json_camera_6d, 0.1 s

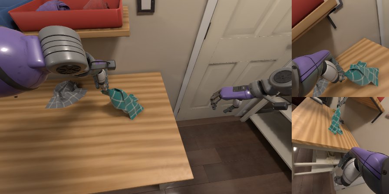R 334 52 537, 0 66 75, -87 -37 33, 29, tips 15 25 124, 21 69 125, 4 69 125, -12 70 121. L -152 -41 448, 0 65 76, 10 76 -64, 0, tips 15 -38 125, 20 -52 126, 4 -46 123, -12 -47 122. Base. Head -6 49. Camera 1319, 0 -66 -75
{"right": {"position": [0.334, 0.052, 0.537], "rotation": [-0.492, 0.650, -0.579, -0.870, -0.369, 0.326], "gripper": 0.029, "thumb": [0.015, 0.025, 0.124], "index": [0.021, 0.069, 0.125], "middle": [0.004, 0.069, 0.125], "ring": [-0.012, 0.070, 0.121]}, "left": {"position": [-0.152, -0.041, 0.448], "rotation": [0.995, -0.075, 0.068, 0.101, 0.759, -0.643], "gripper": 0.000, "thumb": [0.015, -0.038, 0.125], "index": [0.020, -0.052, 0.126], "middle": [0.004, -0.046, 0.123], "ring": [-0.012, -0.047, 0.122]}, "base": [0.000, 0.000, 0.000], "head": [-0.101, 0.850]}

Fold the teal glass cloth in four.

{"right": {"position": [0.334, 0.052, 0.537], "rotation": [-0.492, 0.650, -0.578, -0.870, -0.368, 0.327], "gripper": 0.029, "thumb": [0.015, 0.025, 0.124], "index": [0.021, 0.069, 0.125], "middle": [0.004, 0.070, 0.125], "ring": [-0.012, 0.070, 0.121]}, "left": {"position": [-0.151, -0.057, 0.420], "rotation": [0.995, -0.075, 0.068, 0.101, 0.759, -0.643], "gripper": 0.000, "thumb": [0.018, -0.070, 0.110], "index": [0.019, -0.031, 0.117], "middle": [0.005, -0.042, 0.121], "ring": [-0.012, -0.047, 0.122]}, "base": [0.000, 0.000, 0.000], "head": [-0.100, 0.848]}
